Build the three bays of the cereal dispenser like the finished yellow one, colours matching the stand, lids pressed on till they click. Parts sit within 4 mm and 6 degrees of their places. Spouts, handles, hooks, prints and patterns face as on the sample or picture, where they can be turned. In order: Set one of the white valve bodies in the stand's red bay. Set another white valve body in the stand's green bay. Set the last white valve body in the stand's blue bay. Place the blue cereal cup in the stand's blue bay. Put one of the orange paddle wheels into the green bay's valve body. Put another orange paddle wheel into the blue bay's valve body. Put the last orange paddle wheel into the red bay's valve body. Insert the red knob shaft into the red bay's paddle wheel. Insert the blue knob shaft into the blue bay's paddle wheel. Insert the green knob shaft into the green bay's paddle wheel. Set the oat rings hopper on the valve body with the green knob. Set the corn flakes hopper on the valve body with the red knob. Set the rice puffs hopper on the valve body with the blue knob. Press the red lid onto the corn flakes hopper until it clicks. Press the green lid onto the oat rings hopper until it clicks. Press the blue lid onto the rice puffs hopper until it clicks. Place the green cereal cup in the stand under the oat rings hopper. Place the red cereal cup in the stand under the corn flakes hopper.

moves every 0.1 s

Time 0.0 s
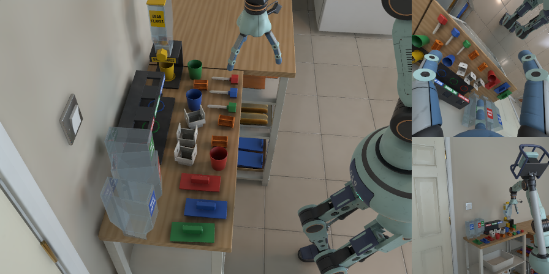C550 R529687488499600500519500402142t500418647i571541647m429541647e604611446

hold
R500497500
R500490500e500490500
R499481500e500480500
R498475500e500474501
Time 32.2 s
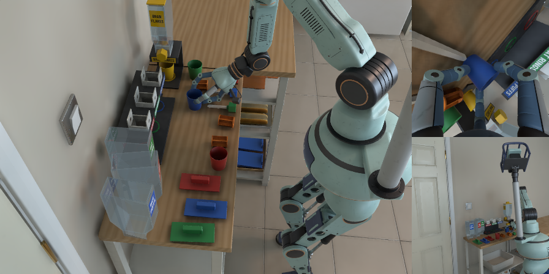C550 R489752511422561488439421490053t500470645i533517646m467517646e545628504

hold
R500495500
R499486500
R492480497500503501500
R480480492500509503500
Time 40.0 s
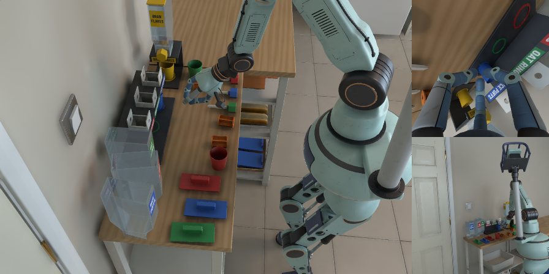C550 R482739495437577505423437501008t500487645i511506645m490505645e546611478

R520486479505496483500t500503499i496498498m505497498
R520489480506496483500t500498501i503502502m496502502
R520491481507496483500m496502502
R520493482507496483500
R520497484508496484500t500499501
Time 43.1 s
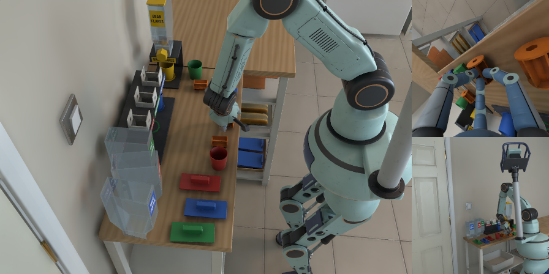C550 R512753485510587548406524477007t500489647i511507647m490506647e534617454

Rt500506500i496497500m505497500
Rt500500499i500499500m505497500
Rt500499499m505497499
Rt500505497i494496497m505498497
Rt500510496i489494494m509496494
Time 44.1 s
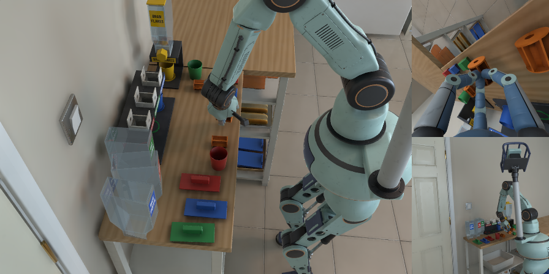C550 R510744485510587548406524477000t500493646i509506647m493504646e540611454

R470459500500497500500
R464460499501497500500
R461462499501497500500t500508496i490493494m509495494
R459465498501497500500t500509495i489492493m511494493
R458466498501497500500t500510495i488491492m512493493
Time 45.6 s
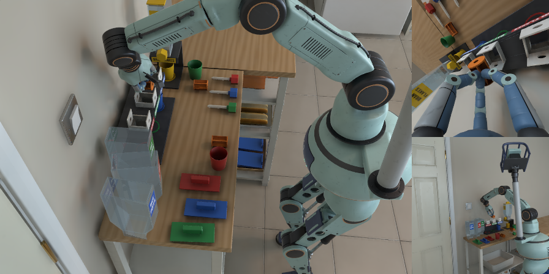C550 R448706481506586550409525467000t500494646i509505647m494503646e527625452

Rt500507497i491493495m508496495
hold
Rt500507496
hold
R501503500498499500500
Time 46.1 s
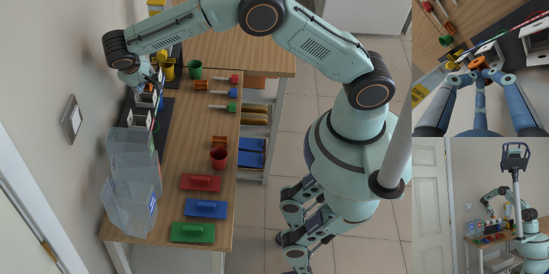C550 R448707481505586550409525467000t500494647i509506647m494504646e527625452

R501508501496498499500
R501513501496499499500
R501518501498500499500
R500520500
R500520500
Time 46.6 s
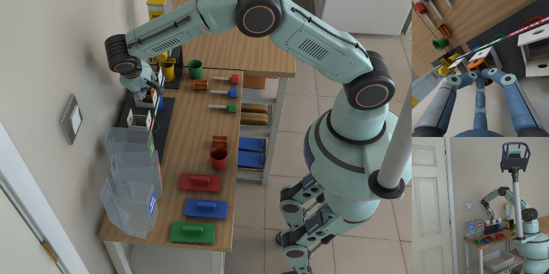C550 R448714481506588546410525464000t500494646i509505647m494504646e525628453

R500516500
R501512500
R500507500
hold
R500500500
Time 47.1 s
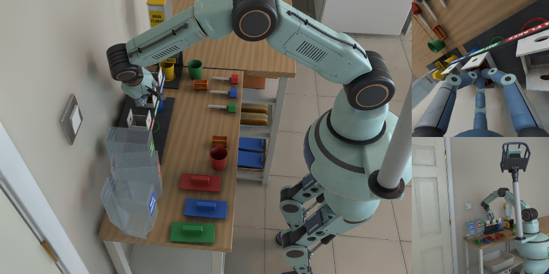C550 R448720481506588546410525465000t500494646i509505647m494504646e524630453

hold
Rt500505497i493495496m506496496
Rt500502499i498498499m502499499
Rt500499500i501501500m499501500
Rt500497500i503502500m497502500
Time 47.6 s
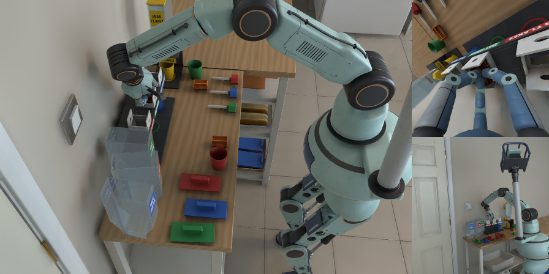C550 R448720481506588546410525464003t500492647i511506647m492504647e524629453

Rt500495500i504502500m496503500
Rt500492500i505503499m495503500
Rt500494500i502501499
Rt500497500
R500498499i499499500
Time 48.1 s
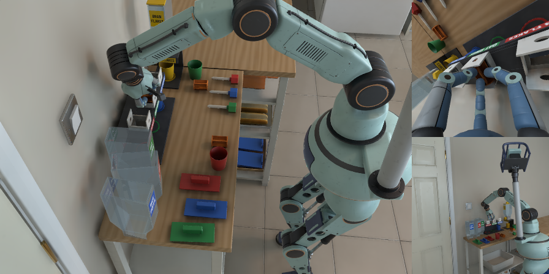C550 R448720481506588546410525464015t500485647i514508646m487507646e524629453

R499491495
R499482491
R505476492
R512475496
R523480506
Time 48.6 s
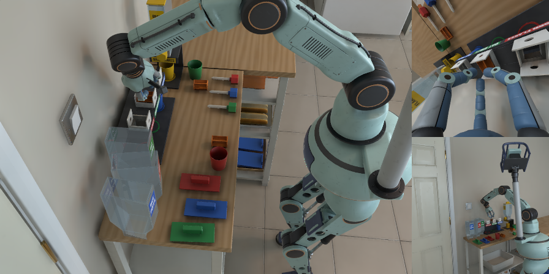C550 R452709478505589546410524464014t500485647i513508646m487508647e528624451

R532488516
R535500526
R533513532
R530521534
R527524533
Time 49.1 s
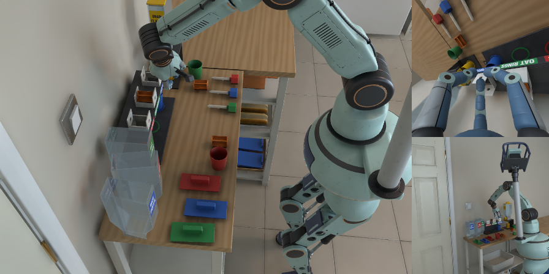C550 R468713492506589546410524464014t500485647i513508646m487508647e539613458

R526526533
R525528533
R524529533501499500500
R523530533501498501500
R521531532501498501500
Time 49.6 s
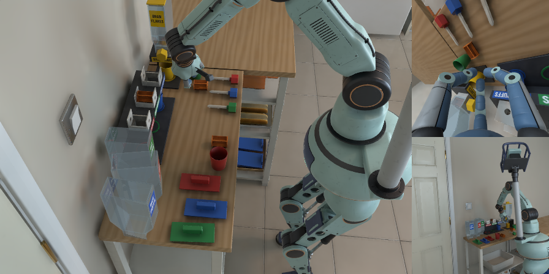C550 R483730513504588547410524463014t500485647i513508646m487508647e540613466

R520533532502498501500
R517531528
R513528524501499500500
R508522518501499500500
R504515511
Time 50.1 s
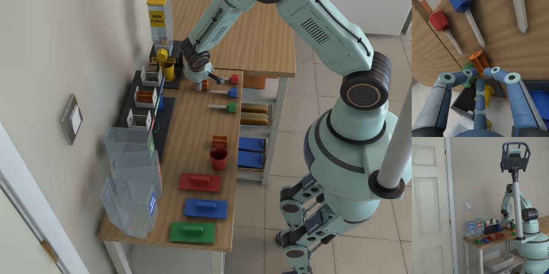C550 R490745526503587549411525462014t500485647i513508646m487508647e535620475

R501507504
R500502501
hold
hold
R500508505501500501500
R501515510
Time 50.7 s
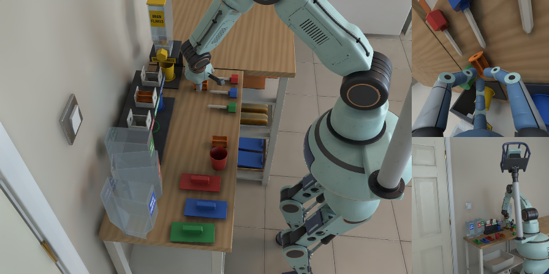C550 R490748527502587550411524462014t500485647i513508646m487508647e534622477

R501516510
R500512508
R500507504
hold
hold
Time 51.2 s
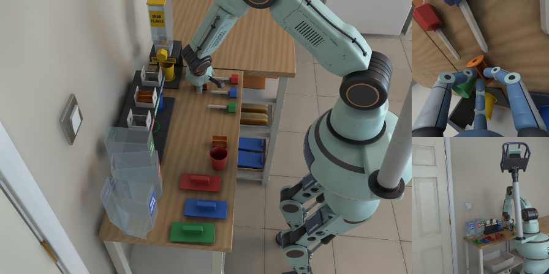C550 R490753531502587550411524462014t500485647i513508646m487508647e532626480

hold
hold
hold
Rt500505500i496498500m504498500
hold
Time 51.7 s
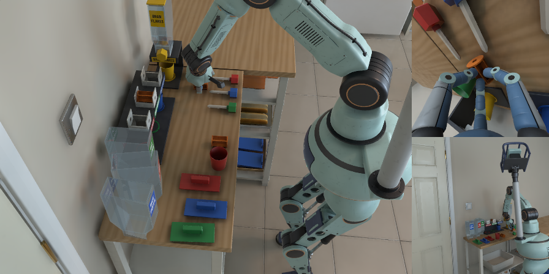C550 R490753531502587550411524462011t500487647i512507647m488507647e532626480

Rt500505500i496498500m504497500
Rt500505500i496497500m505497500
Rt500505500i498498500
Rt500500499i500500499m505497500
Rt500503498i495497497m504498497
